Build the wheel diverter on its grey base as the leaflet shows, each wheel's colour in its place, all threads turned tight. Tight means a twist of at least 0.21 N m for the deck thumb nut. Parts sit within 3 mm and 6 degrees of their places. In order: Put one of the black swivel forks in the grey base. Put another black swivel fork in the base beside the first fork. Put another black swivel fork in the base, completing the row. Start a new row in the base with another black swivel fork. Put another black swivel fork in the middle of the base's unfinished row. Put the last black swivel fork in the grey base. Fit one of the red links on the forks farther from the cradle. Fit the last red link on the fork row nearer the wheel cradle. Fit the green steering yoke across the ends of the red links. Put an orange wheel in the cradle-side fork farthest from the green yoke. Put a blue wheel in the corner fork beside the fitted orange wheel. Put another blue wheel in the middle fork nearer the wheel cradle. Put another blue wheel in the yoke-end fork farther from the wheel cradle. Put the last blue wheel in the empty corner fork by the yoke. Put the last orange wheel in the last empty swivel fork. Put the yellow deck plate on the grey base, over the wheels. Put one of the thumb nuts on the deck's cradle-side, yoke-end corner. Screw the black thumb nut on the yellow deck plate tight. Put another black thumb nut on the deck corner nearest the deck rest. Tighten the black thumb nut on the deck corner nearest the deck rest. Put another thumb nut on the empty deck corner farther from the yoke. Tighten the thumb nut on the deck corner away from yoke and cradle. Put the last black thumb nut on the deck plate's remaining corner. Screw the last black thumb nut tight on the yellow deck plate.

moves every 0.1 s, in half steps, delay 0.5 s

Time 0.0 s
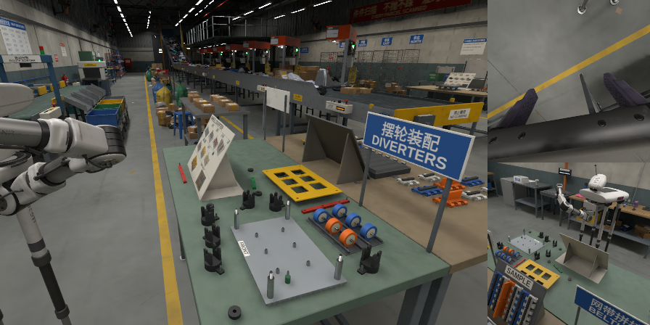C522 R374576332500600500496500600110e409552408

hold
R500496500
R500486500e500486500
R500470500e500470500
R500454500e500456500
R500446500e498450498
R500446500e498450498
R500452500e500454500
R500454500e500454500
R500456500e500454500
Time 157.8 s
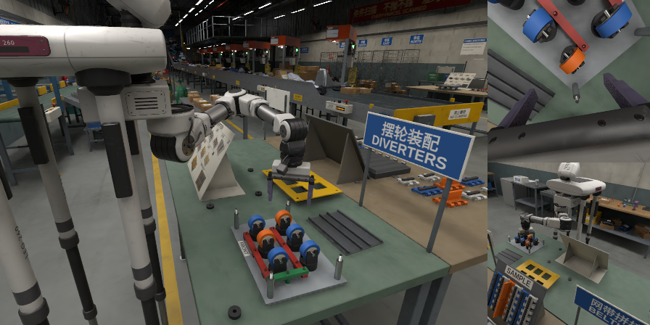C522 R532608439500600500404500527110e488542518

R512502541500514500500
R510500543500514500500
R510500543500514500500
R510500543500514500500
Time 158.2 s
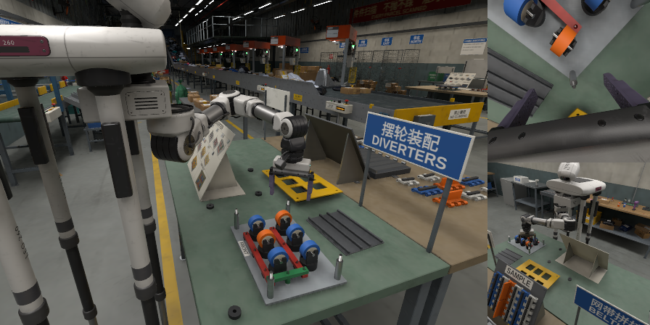C522 R534608448500600500407500537110e482544521

R510500541500514500500
R510500541500514500500
R510500543500514500500
R508500543502514500500
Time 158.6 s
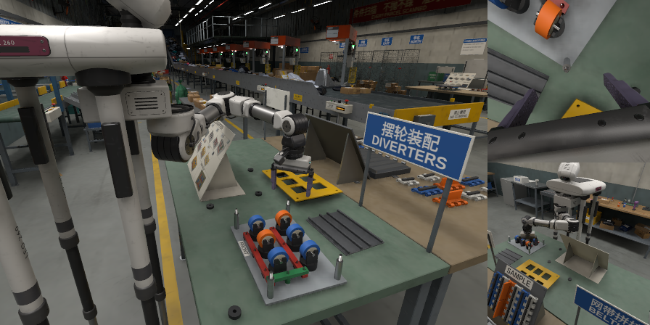C522 R536608456500600500411500546110e476545524

R508500543502514500500
R510500541500516500500
R510500541500516500500
R510500543500514500500
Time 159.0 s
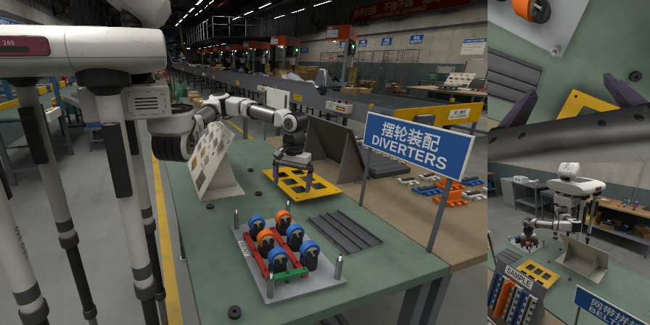C522 R538608465500600499417500555110e471547526

R510500543500514500500
R510502543500514500500
R510502541500514500500
R510500541500514500500
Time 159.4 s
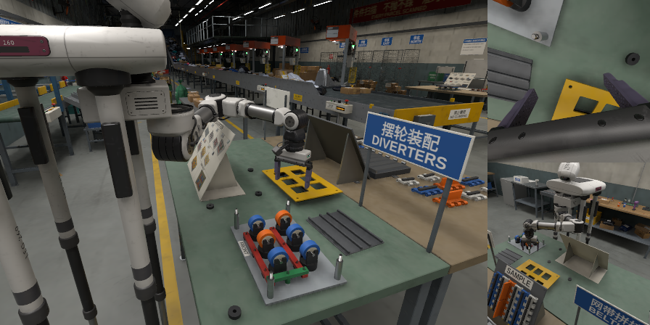C522 R540608473500600500423500564110e467548527

R510500541502514500500
R508500543502514500500
R508500543500514502500
R510500543500516502500
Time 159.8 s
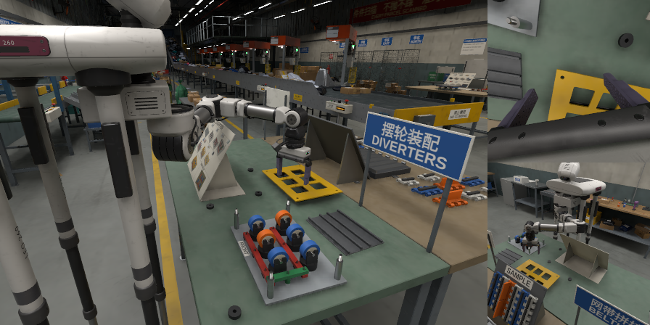C522 R542608482500600499430501571110e464549528

R510502541500516500500
R510502541500514500500
R510500543500514500500
R510500543500514500500
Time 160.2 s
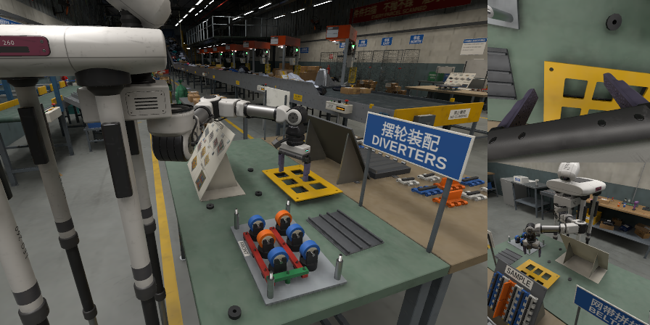C522 R544608491500600500437500578110e462549529

R510500543502514500500
R508500541502514500500
R510500541500514500500
R510500543500514500500
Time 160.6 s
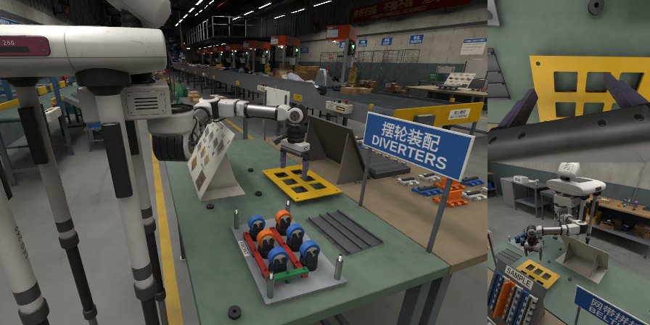C522 R546608499499600499446500584110e461550529

R510500543500514500500
R508500541500514500500
R508502541500514500500
R507502529500510500500
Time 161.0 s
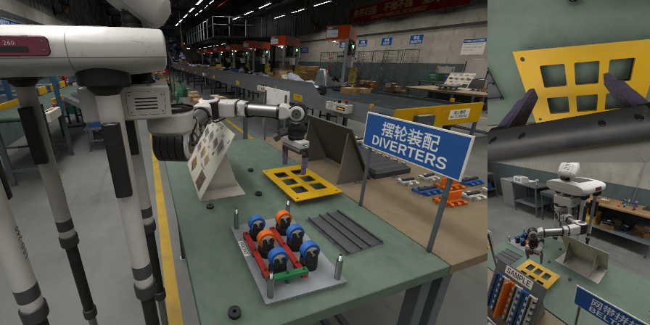C522 R548608509499600500456500590110e461551529

hold
hold
hold
hold
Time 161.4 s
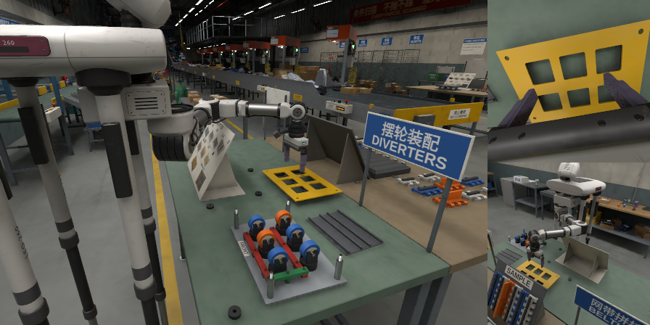C522 R550608516499600499464500593110e461552529

hold
Re500466496
Re499440492
Re503422486
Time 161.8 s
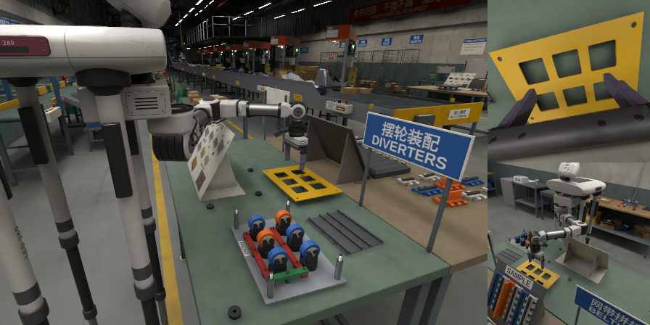C522 R550608518499600499466500594110e461552529

R500498500e502428484
R500498502e508428479
R500498502500502500500e510432477
Re508440477
hold
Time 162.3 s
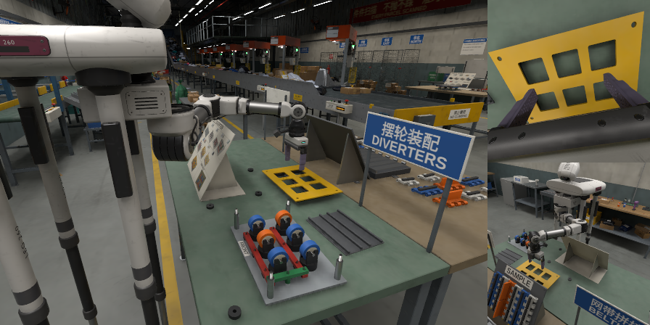C522 R550609518499600500466500594110e461542528

hold
hold
R500516500e499516506
R498534500e497536514
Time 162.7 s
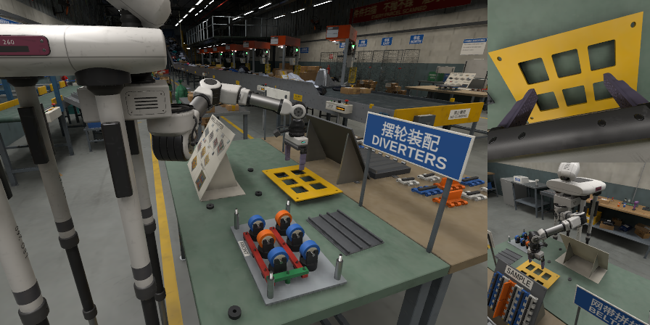C522 R551608518499600500466500594110e463529523

R498546498500498500500e499540514
R500544500
R500540500
R500532500
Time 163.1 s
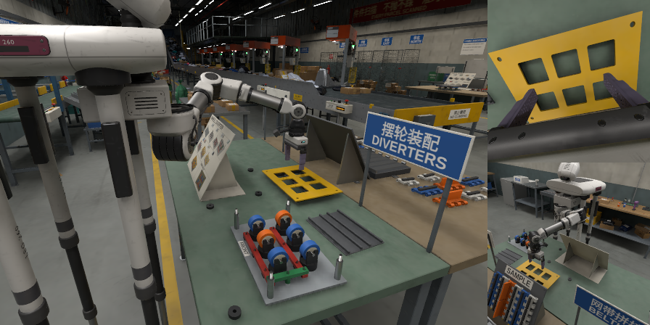C522 R551608518500600500466500594110e464528523

R500522498
hold
R500500500
hold
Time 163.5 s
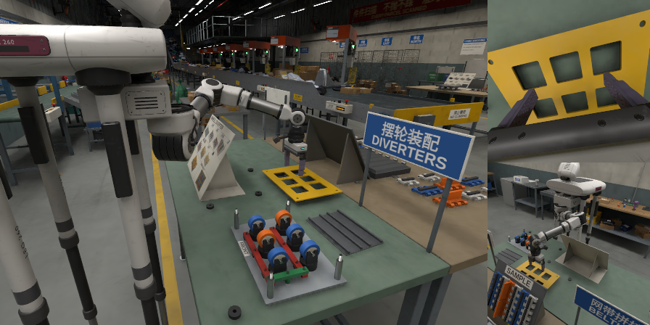C522 R550617518499600500465500594110e464535525

hold
hold
R500522500500500498500
R502542498500500496500
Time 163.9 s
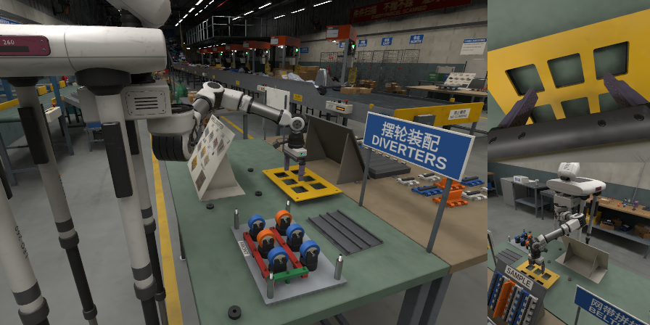C522 R550621518500600500465500594110e465537526

R502548498
R502536500500500498460
R500518500500500500460
R500506500500500500460
R500500500500500500460
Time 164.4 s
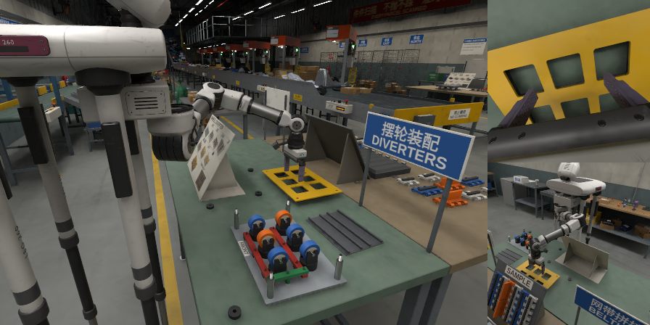C522 R550625518501600500465501594110e464539526

R500500500500500500490
R500500500500500500490
R500500500500500500490
hold
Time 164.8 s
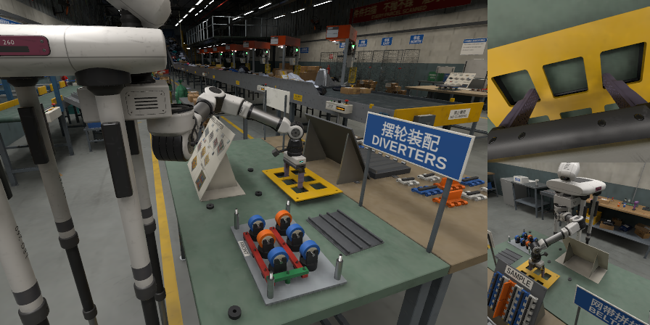C522 R551629518501600500465501594102e465541527

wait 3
R500472500
R500442500
R504412502
R499402494e482468496
R493418471e476482500
R483444443
R474470422
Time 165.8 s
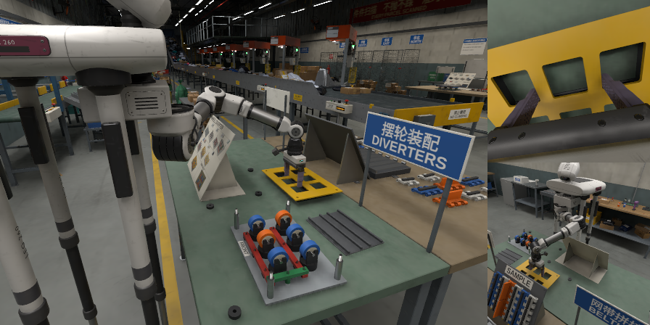C522 R550623518500600499465501594102e464539526

R473484410e488504503
R471492406500502498500e493518507
R471494406e498506502
R471494408e504488496
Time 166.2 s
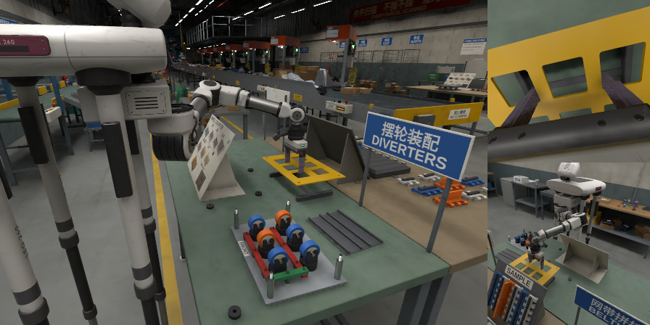C522 R549610512501600500465501594102e461534526

R471494406e511482491
R471494406e517482490
R471494406500504500500e524502496
R471492402500504498500e530520499
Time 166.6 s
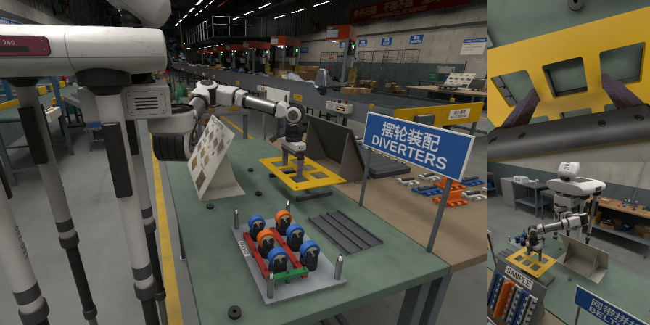C522 R543608494501600500466500594102e459534526

R468494399
R465494391
R463492385
R462492377500504500500
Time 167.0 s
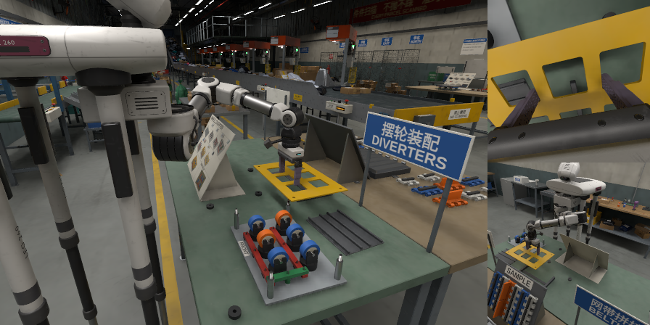C522 R537608475501600500466500594102e463532525

R462494375e591514465
R460494373e598522458
R460494373498502498500e599508444
R462492379498504498500e595486427
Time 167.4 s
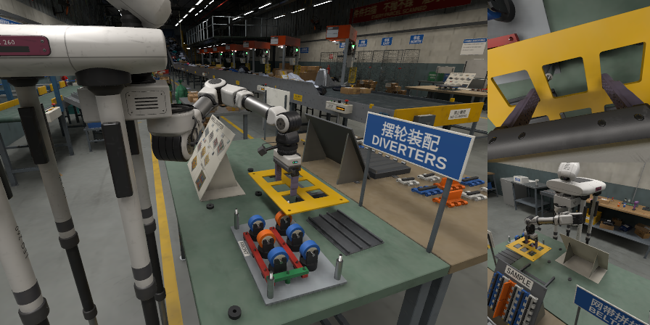C522 R530607454501600500467500594102e473532522

R463494389e589480419
R469500407
R477508428
R488516457
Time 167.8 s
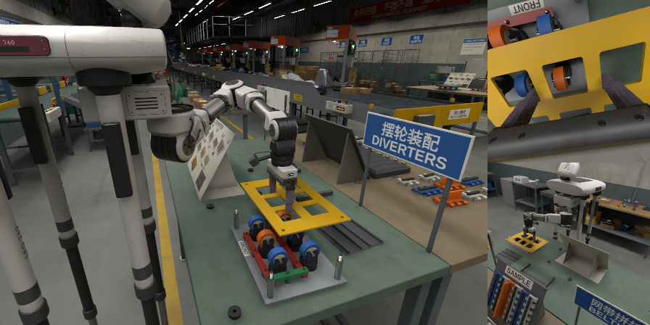C522 R522607428501600500468500595102e492534512

R494518482500502498500
R500512496
hold
hold
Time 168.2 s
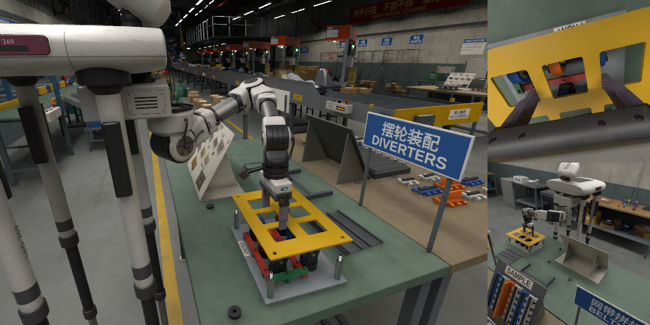C522 R516608409501600500469500595102e508531497

hold
R500498502
R500502502502500498500
R498506500502500496500
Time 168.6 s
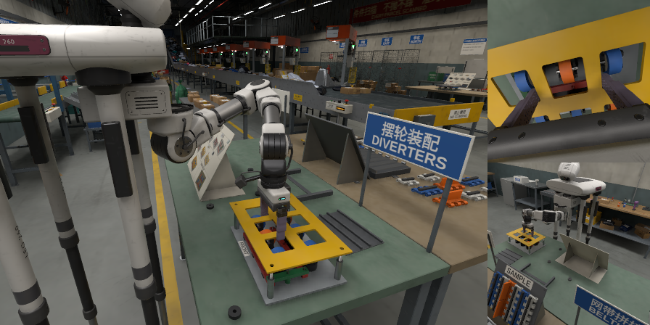C522 R515611407501600500470501595102e511532495

R498508498
R498508500
R500508500
R500508500
R500508500
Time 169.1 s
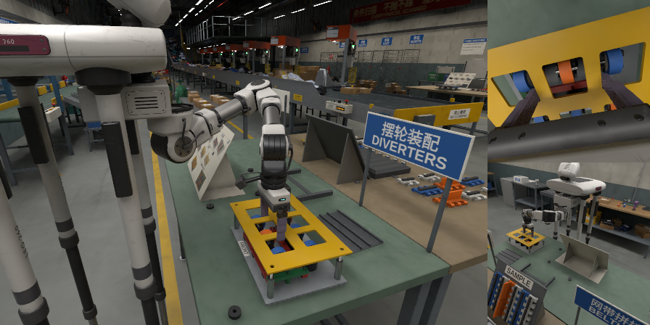C522 R515612407502600500470500595102e511532494

R500508500
R500508500
R500508500
R500508502
